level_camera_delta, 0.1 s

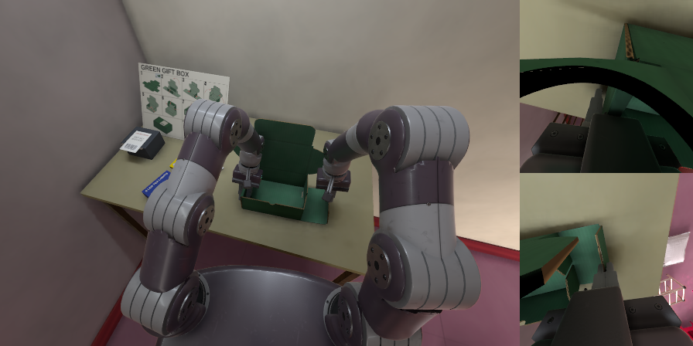R 235 631 379, 13 99 -2, 97 -14 -22, 3. L -57 687 414, -15 95 -28, 97 8 -23, 17. Base. Head 6 53. Camera 711, 0 80 61, 100 0 0

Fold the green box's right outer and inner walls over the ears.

R483474505499500496498 L499509497493500503498 B500500500
